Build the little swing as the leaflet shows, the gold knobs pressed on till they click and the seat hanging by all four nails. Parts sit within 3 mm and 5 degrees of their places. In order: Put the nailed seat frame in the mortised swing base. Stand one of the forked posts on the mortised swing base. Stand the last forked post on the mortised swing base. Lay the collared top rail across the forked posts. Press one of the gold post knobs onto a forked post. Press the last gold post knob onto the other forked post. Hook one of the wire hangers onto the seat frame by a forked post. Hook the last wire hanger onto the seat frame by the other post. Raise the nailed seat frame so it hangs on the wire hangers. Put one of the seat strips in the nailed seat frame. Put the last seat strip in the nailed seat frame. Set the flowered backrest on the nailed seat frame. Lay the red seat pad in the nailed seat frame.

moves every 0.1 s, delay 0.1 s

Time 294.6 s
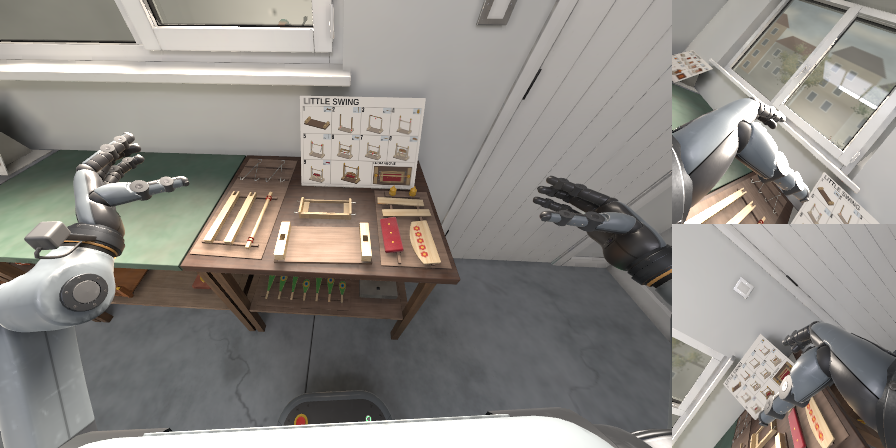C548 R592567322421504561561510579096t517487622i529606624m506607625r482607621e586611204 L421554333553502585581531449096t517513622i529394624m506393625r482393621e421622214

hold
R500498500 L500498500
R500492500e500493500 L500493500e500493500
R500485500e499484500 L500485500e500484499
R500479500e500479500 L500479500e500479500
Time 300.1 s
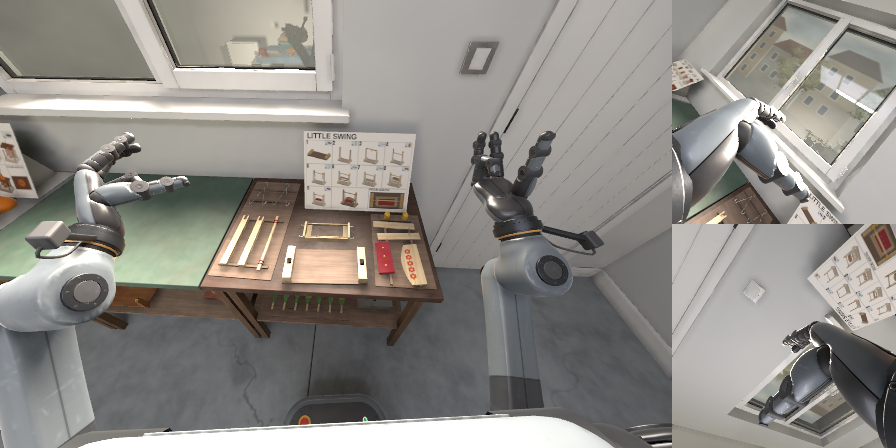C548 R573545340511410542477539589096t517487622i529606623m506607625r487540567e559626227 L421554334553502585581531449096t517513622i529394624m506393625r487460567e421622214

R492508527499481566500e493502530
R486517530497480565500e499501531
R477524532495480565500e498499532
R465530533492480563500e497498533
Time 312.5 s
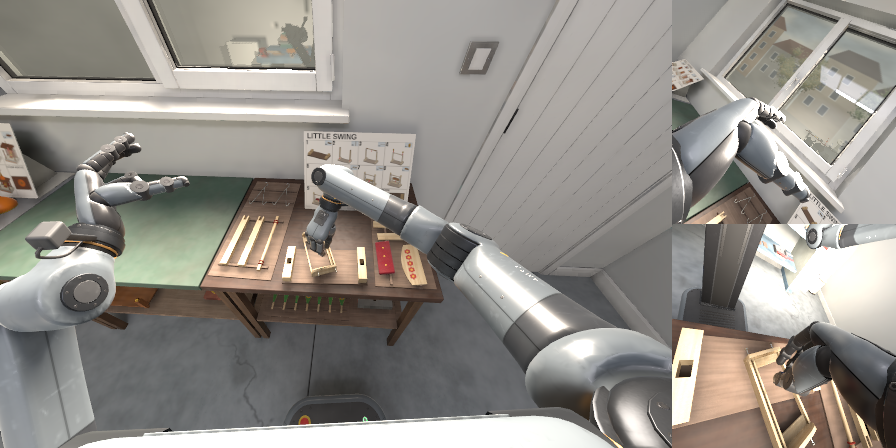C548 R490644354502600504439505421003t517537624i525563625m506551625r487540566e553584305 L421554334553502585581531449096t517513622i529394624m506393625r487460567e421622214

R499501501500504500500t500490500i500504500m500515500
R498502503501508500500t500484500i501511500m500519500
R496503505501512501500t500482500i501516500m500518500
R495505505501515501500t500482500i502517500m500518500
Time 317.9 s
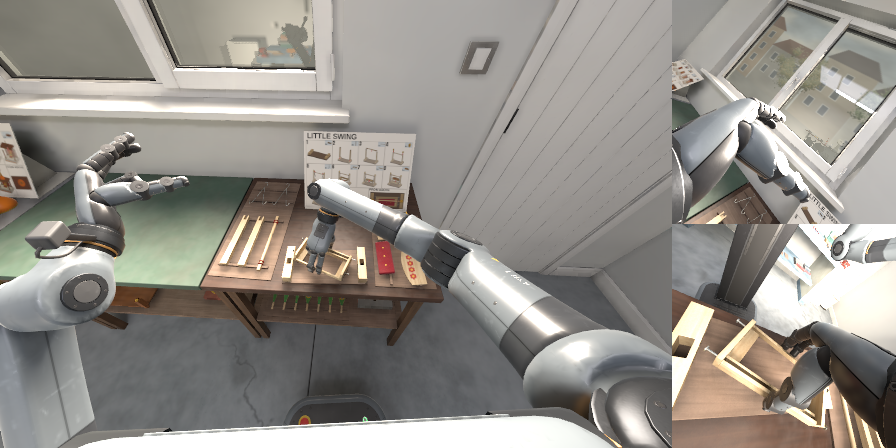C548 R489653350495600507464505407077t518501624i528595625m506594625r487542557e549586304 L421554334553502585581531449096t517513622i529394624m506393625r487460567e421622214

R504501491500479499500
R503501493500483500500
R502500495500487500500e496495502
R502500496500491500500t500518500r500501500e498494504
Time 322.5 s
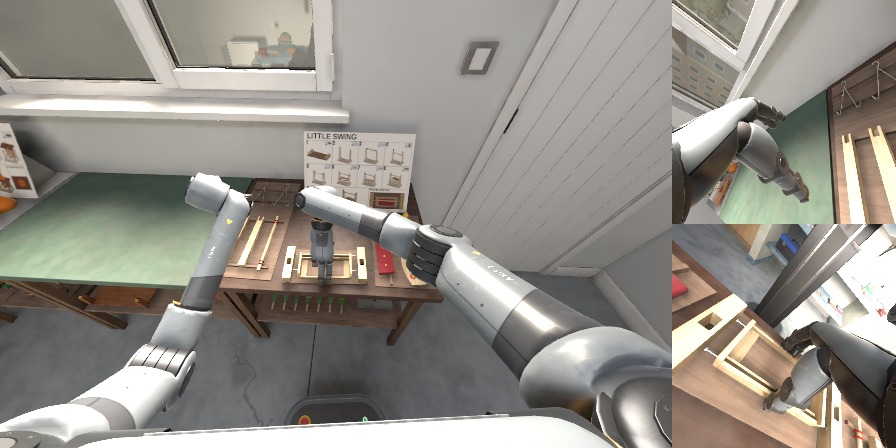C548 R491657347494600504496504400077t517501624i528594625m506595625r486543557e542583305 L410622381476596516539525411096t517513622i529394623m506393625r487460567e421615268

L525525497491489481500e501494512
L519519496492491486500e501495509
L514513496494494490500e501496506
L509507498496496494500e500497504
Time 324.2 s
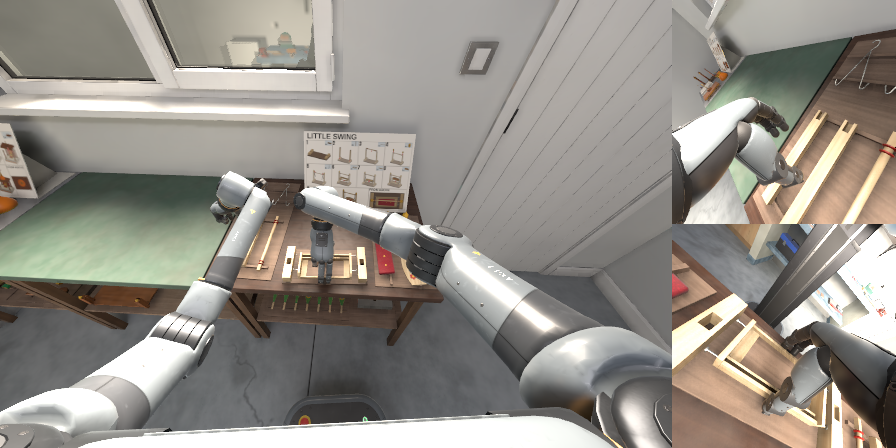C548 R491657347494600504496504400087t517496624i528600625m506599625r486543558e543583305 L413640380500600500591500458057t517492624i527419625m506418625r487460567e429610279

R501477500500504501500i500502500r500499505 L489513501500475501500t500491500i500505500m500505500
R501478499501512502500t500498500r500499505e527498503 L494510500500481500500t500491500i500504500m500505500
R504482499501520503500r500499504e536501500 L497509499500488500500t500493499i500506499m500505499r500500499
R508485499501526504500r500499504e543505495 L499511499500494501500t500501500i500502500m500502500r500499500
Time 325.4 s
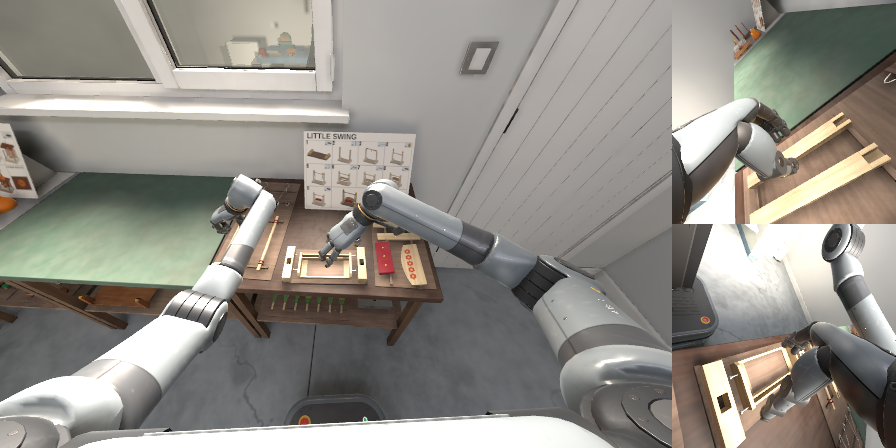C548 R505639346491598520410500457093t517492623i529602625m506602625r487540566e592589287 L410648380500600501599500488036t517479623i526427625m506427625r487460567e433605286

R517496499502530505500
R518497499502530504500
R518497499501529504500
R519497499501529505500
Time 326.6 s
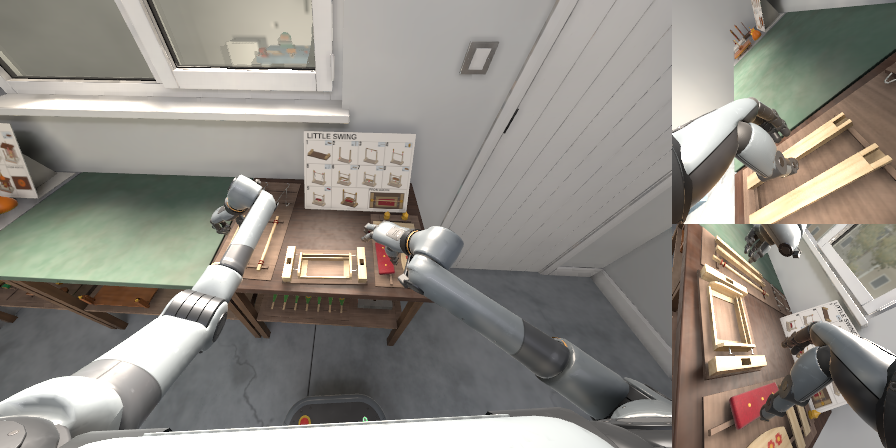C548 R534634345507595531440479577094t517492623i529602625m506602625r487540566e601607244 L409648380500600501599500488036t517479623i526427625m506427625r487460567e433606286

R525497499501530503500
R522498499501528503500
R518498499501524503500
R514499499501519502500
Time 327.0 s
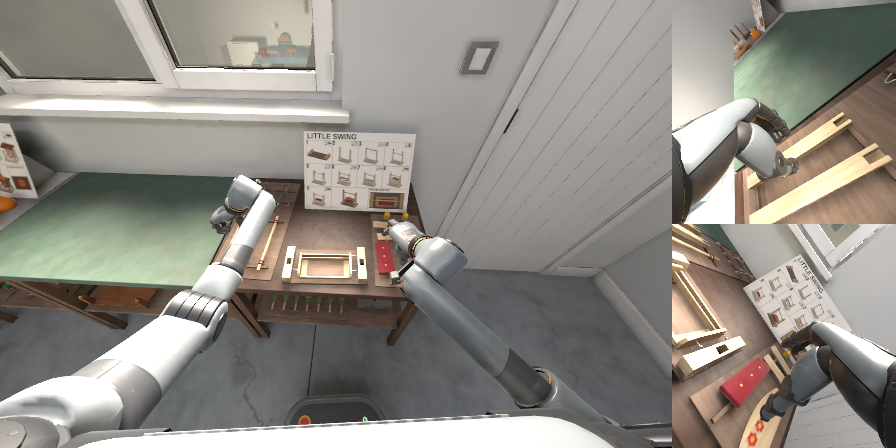C548 R544632345513595529478475594094t517492623i529602625m506602625r487540566e592615236 L409648380500600501599500488036t517479623i526427625m506427625r487460567e433606286

R510500499500514501500
R507500499500511501500
R504500500500507500500
hold
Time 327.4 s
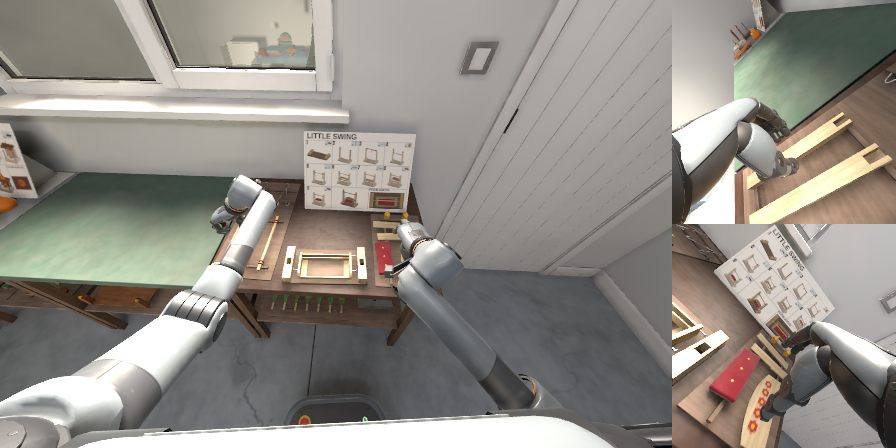C548 R547632344516595527494474596094t517492623i529602625m506602625r487540566e587618235 L409648380500600501599500488036t517479623i526427625m506427625r487460567e433606286

R500500500
hold
hold
L500506501
L500513501501501500500
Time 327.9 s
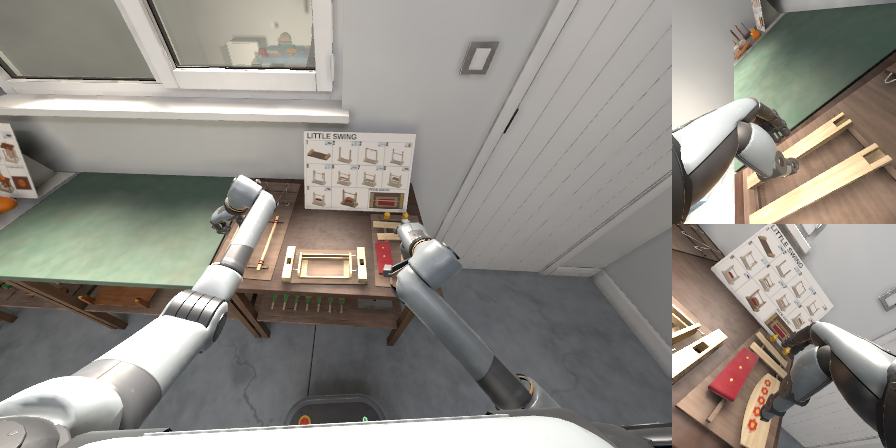C548 R548632344516595527495474596094t517492623i529602625m506602625r487540566e587618235 L409649380500600501599500488036t517479623i526427625m506427625r487460567e434605286

L500515501
L499513500
L500510500
L500508500
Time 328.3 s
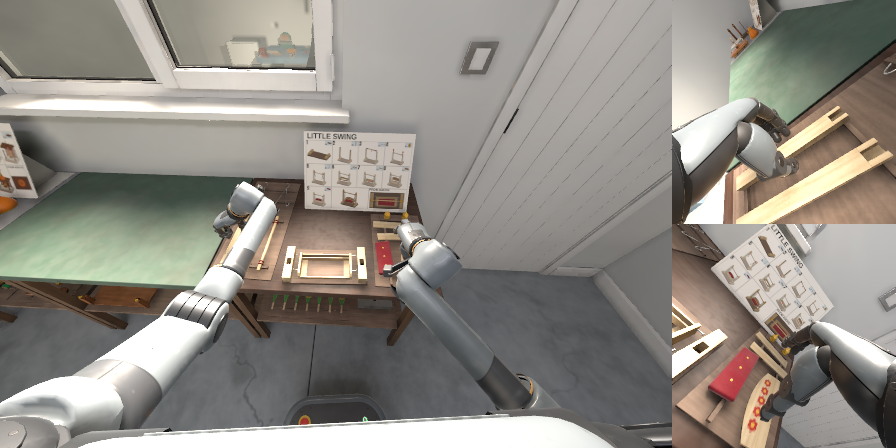C548 R548632344516595527494474596094t517492623i529602625m506602625r487540566e587618235 L409655381500600501599500487036t517479623i526427625m506427625r487460567e434606285

hold
hold
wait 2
Lt499495500i500505500m500505500
L500500500
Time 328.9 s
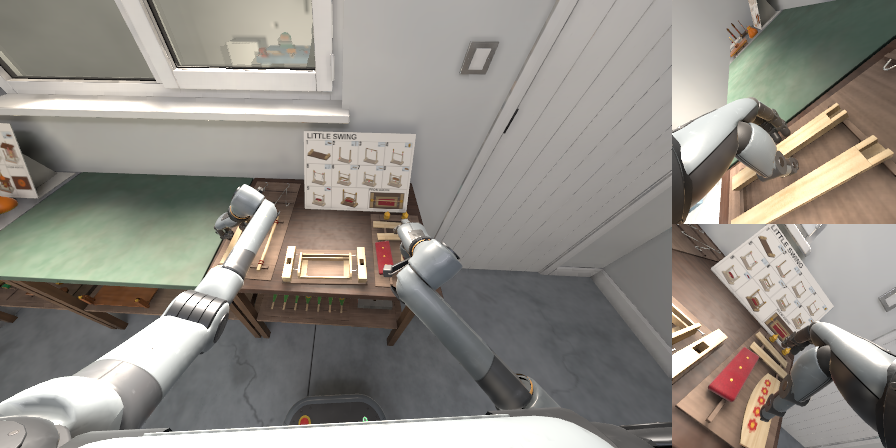C548 R547632344516595527494474596094t517492623i529602625m506602625r487540566e587618235 L409656381500600501599500487035t517479624i526427625m506427625r487460567e434606285

Li500505500m500505500
Lt500496500i500505500m500505500
Lt500496500i500505500m500505500
Lt500496500i500505500m500505500
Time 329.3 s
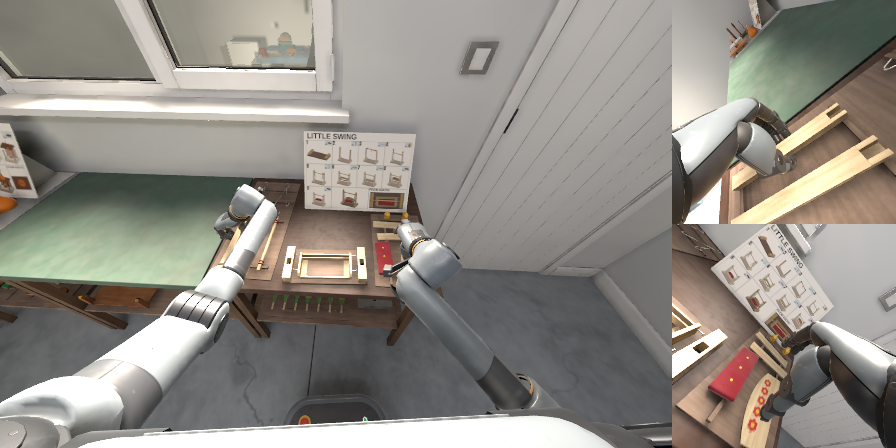C548 R548632344516595527494474596094t517492623i529602625m506602625r487540566e587618235 L409656381500600501599500488023t517473624i525434625m506434625r487460567e434606285

Lt500496500i499505500m500505500
Lt501497499i500502499m500501499
Lt501491497i500504498m500503498r500499498
Lt502485496i500506498m500506497r500500497
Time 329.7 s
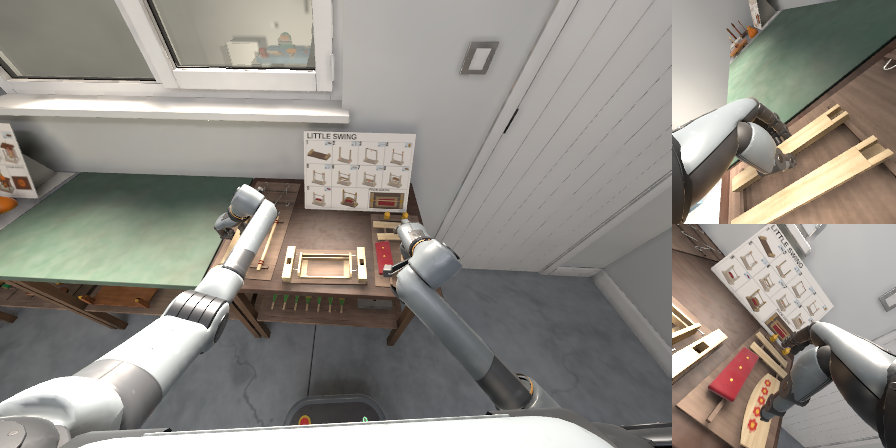C548 R547632344516595527494474596094t517492623i529602625m506602625r487540566e587618235 L409656381500600501599500487019t517472624i525437625m506437625r487460567e434606285

Lt501485496i499507498m500507497r500500497
Li499508498r500500497
L500498500t501486496m500508497r500500497
L500489500r500500497
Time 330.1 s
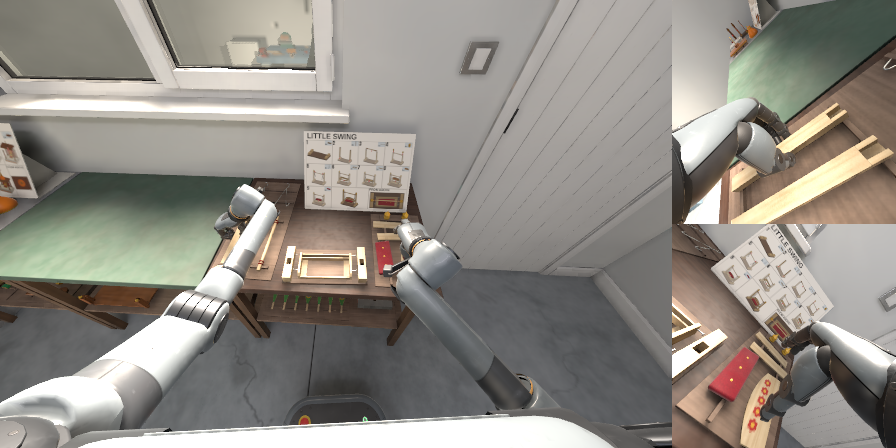C548 R548632344516595527494474596094t517492623i529602625m506602625r487540566e587618235 L409656381500600501599500487017t516470623i525437625m506437624r487460563e434606285

L502478499501501499500r500500497
L512471494506506494500e488513482
L525469488510511488500r500499497e485522469
L537470482513514484500e485524463
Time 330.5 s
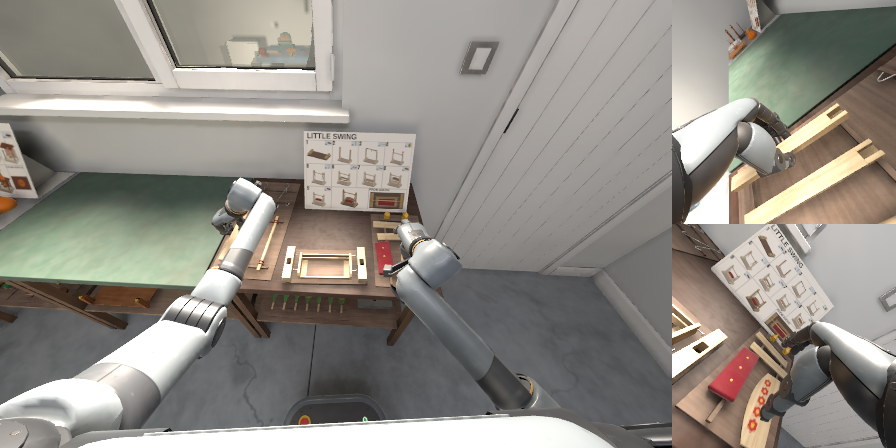C548 R547632344516595527494474596094t517492623i529602625m506602625r487540566e587618234 L413647379506600507598495481017t516470623i525437625m506437624r487460559e430611278

L545471481515515482500e491522462
L550474481515516482500r500499499e496519463
L551477483515517482500e495515466
L552478484516517481500e500514467
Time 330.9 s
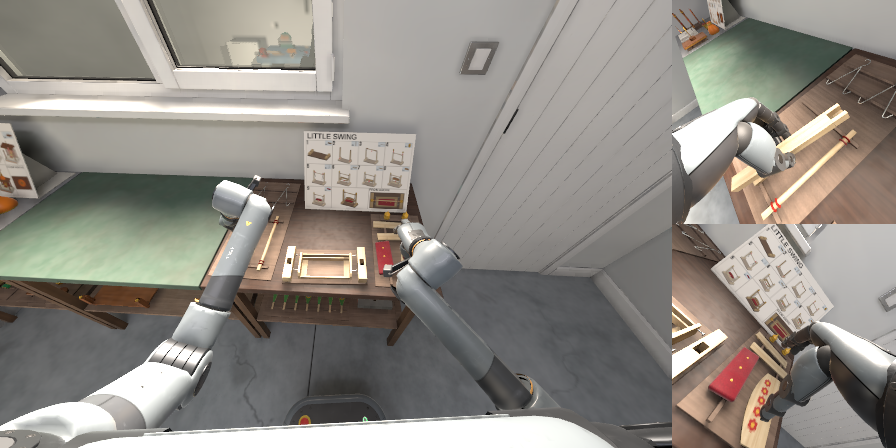C548 R547632344516595527494474596094t517492623i529602625m506602625r487540566e587618235 L434635371534591523587478456017t516470623i525437625m506437624r487458557e427619262

L553479485516517480500e501512468
L553480486516517480500e496508470
L553482487516518481500e499507472
L554483488517518481500e505507474
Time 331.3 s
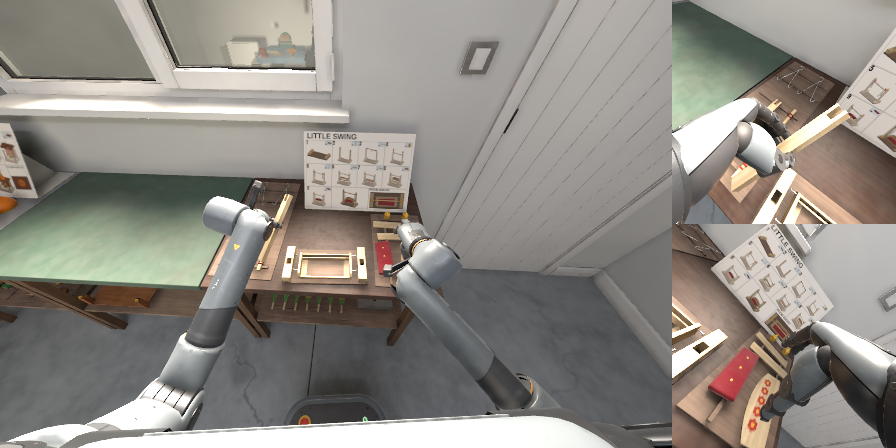C548 R548632344516595527494474596094t517492623i529602625m506602625r487540566e587618235 L458625365565570530565470430017t516470623i525437625m506437624r487458557e426623250

L555484489517517480500e496503478
L556486489517517480500e493501483
L556488488516517480500
L557490488516517480500
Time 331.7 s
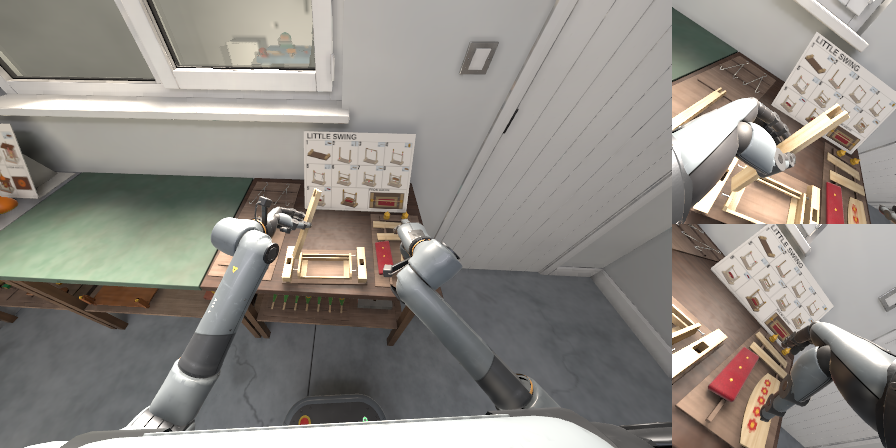C548 R548632344516595527494474596094t517492623i529602625m506602625r487540566e587618235 L483618359588542523535475410017t516470623i525437625m506437624r487458557e426625242

L558493488516517481500
L557497488516516482500
L552502488515515483500
L540509490512512486500
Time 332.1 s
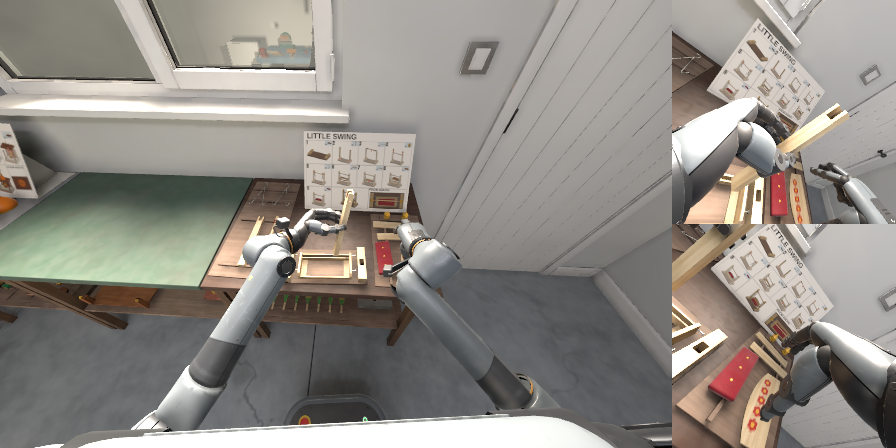C548 R547632344516595527494474596094t517492623i529602625m506602625r487540566e587618235 L508614352599513505506492400017t516470623i525437625m506437624r487458557e424624245

L525514494508508490500e475487527
L511517497504504494500e480489521
L502516500e488493512
L499510501
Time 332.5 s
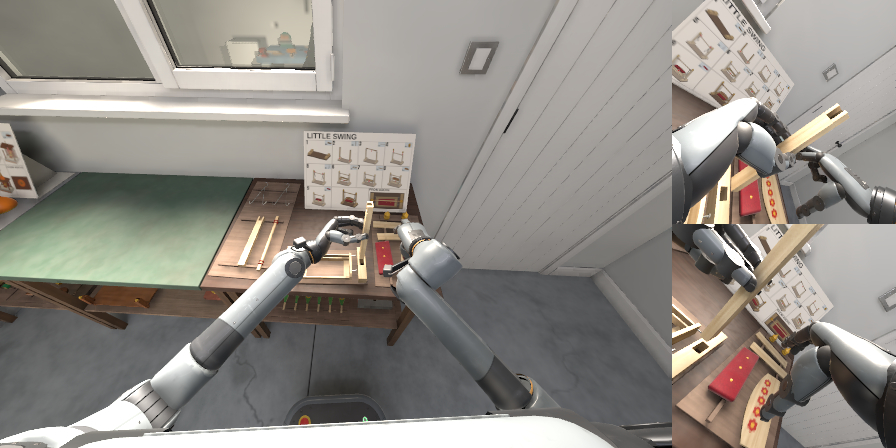C548 R548632344516595527494474596094t517492623i529602625m506602625r487540566e587618235 L517620349600500495495502400017t516470623i525437625m506437624r487458557e416620253

L500504500
hold
hold
hold
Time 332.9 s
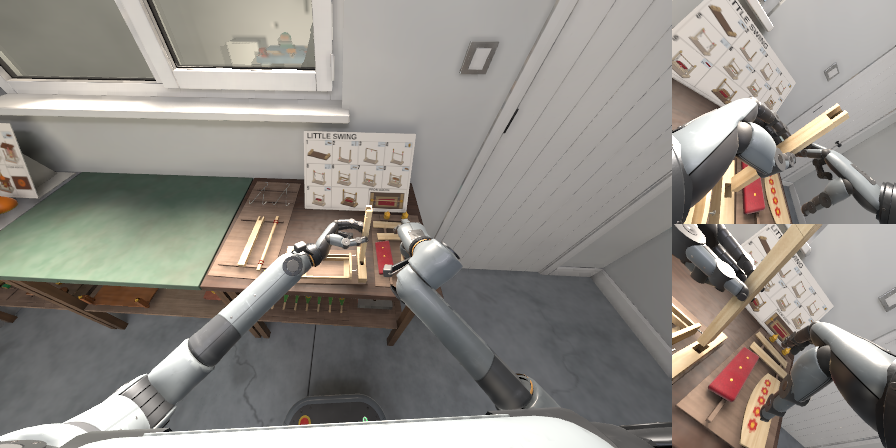C548 R547632344516595527494474596094t517492623i529602625m506602625r487540566e587618235 L517621349600500495495502400017t516470623i525437625m506437624r487458557e416619253

L501503499
L501506499501499500500
L501506499
L500504499500499500500
L500503499500499500500
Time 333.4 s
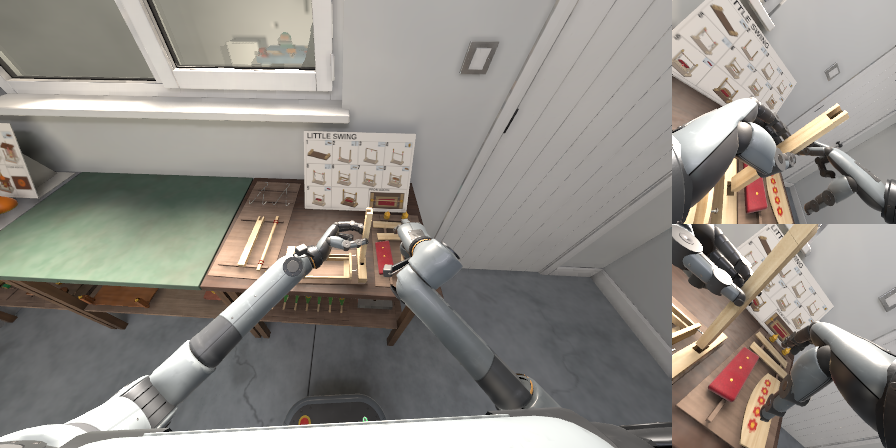C548 R547632344516595527494474596094t517492623i529602625m506602625r487540566e587618235 L517623349600500496496503400017t516470623i525437625m506437624r487458557e417620252

hold
hold
hold
L500501500
L500504500
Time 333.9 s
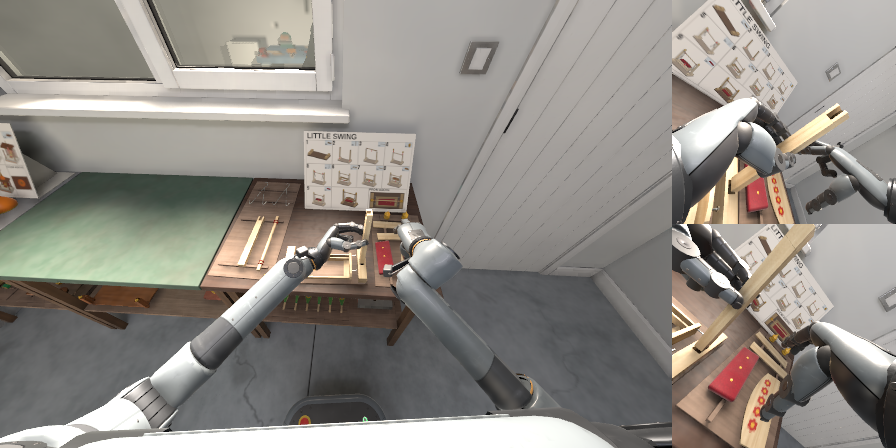C548 R547632344516595527494474596094t517492623i529602625m506602625r487540566e587618235 L517624349600500497497503400017t516470623i525437625m506437624r487458557e417620252

L500505500
L500505500
L500505500
L500505499
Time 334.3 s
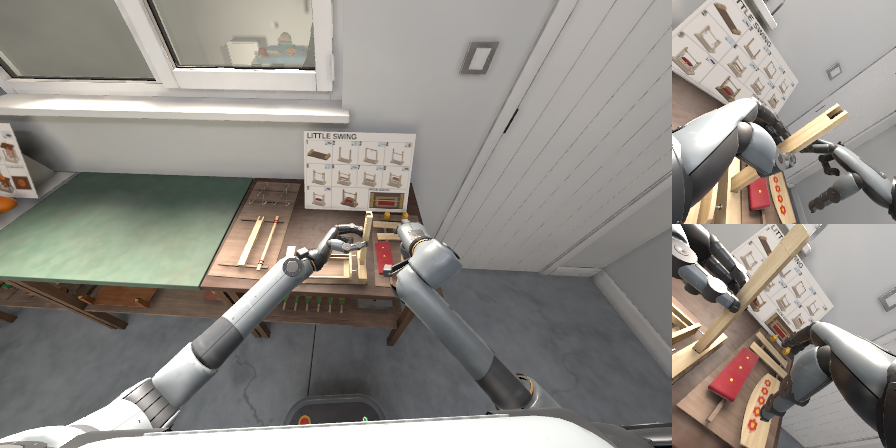C548 R547632344516595527494474596094t517492623i529602625m506602625r487540566e587618235 L517626349600500497497503400017t516470623i525437625m506437624r487458557e418621252

L500505499500500499500
L500506500
L500506500
L500506500
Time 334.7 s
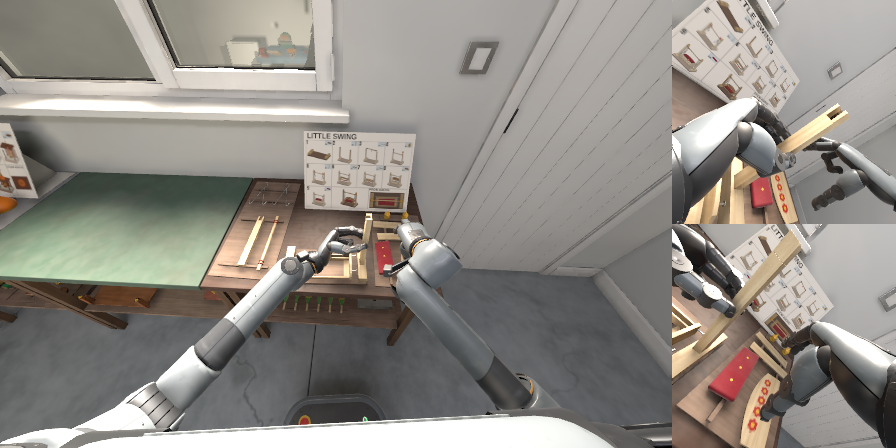C548 R547632344516595527494474596094t517492623i529602625m506602625r487540566e587618235 L518629349600499497497503400017t516470623i525437625m506437624r487458557e420622250

L499506500
L500505500
L500505500
L500505500
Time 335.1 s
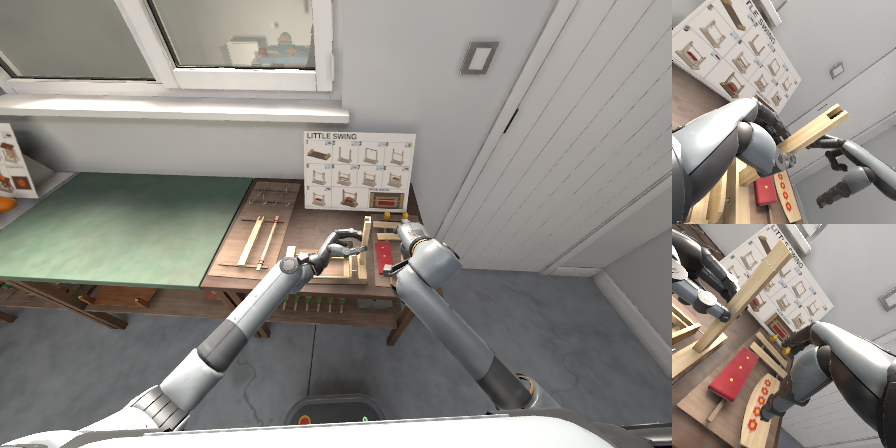C548 R548632344516595527494474596094t517492623i529602625m506602625r487540566e587618235 L518631349600499497497503400017t516470623i525437625m506437624r487458557e422623249

L500504500
L500503500
hold
L500500500
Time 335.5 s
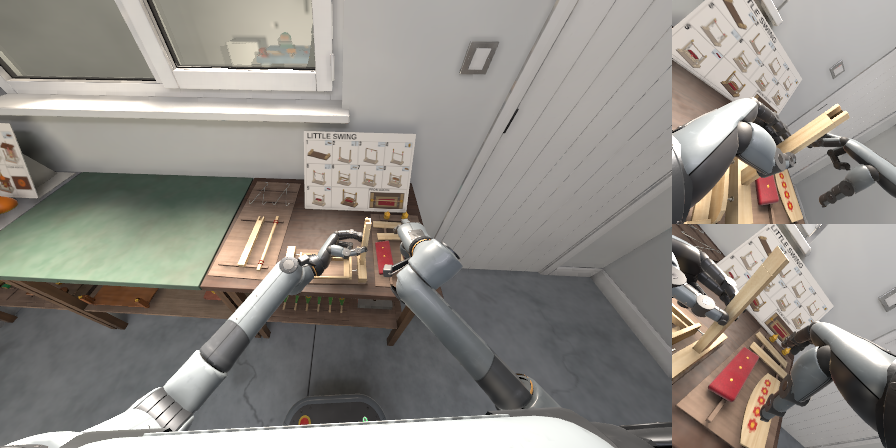C548 R548632344516595527494474596094t517492623i529602625m506602625r487540566e587618235 L518632349600499497497503400017t517470623i525437625m506437624r487458557e423623249

hold
L500500500
hold
hold
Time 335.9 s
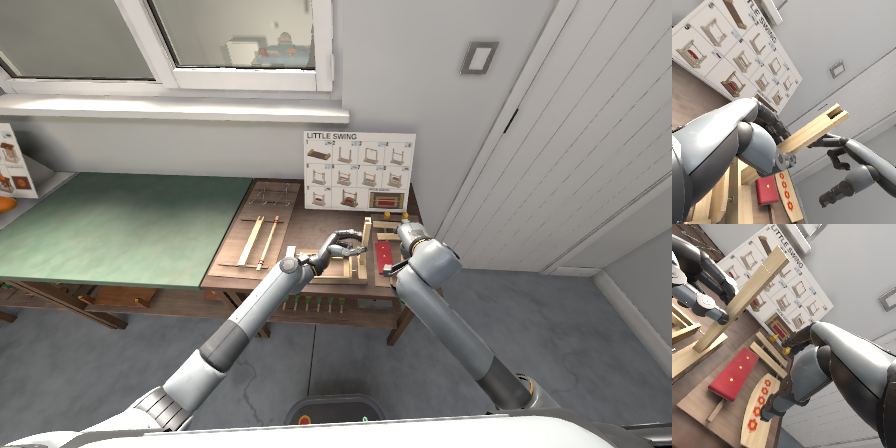C548 R548632344516595527494474596094t517492623i529602625m506602625r487540566e587618235 L517632349600499497497503400017t517470623i525437625m506437624r487458557e423623249

hold
Le494497504
Lt502485496m500507498r500499500e485493510
L500500500e481491514
Le482490515
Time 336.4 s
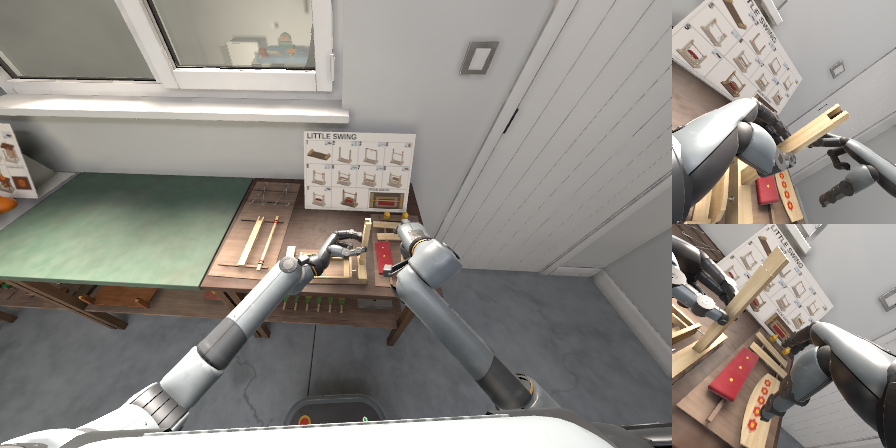C548 R547632344516595527494474596094t517492623i529602625m506602625r487540566e587618235 L517632349600499497497503400017t517470623i525437625m506437625r486457557e418620253

Le485490514
L500499500e490492511
Le495495506
hold
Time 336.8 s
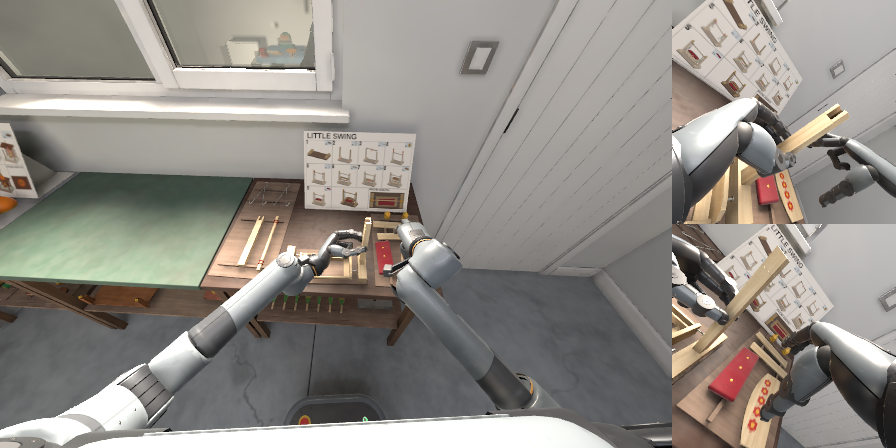C548 R547632344516595527494474596094t517492623i529602625m506602625r487540566e587618235 L517632349600499497497503400017t517470623i525437625m506437625r486457557e413617258

hold
Lt502488497m500506498
Lt501495499i500503499m500503499
Lt500501500i500499500m500499500
hold
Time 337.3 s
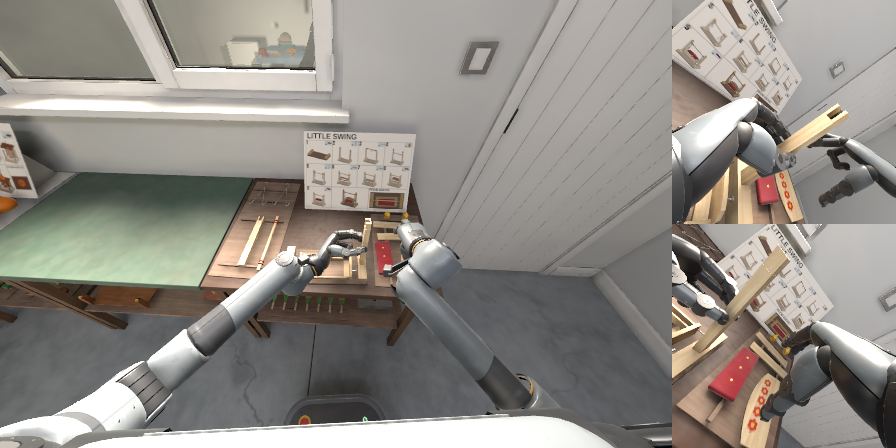C548 R548632344516595527494474596094t517492623i529602625m506602625r487540566e587618235 L517632349600500497497503400018t517471623i525437625m506437625r486457557e413617258

Lt500501500i500498500m500498500
Lt500502500i500498500m500498500
Lt500504500i500495500m500495500
Lt500507500i501493500m500492500r500502504
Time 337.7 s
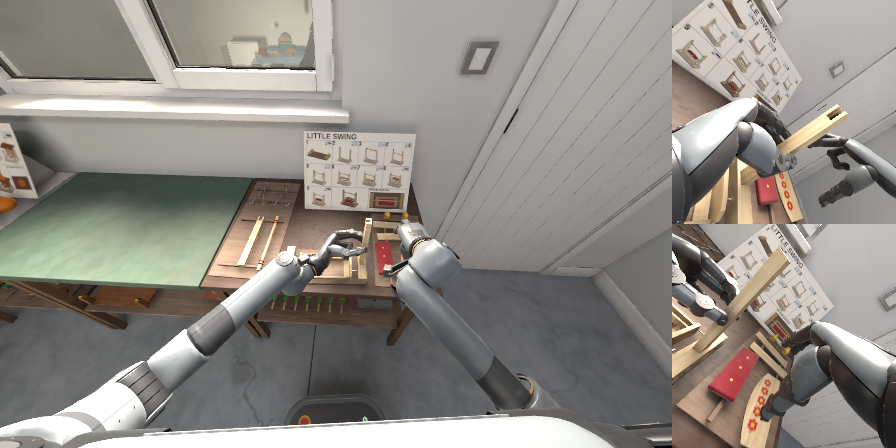C548 R547632344516595527494474596094t517492623i529602625m506602625r487540566e587618235 L517632349600499497497503400023t516473624i525434625m506434625r486457557e413617258

Lt500505500r500503506
Lr500502507
Lr500501506
hold
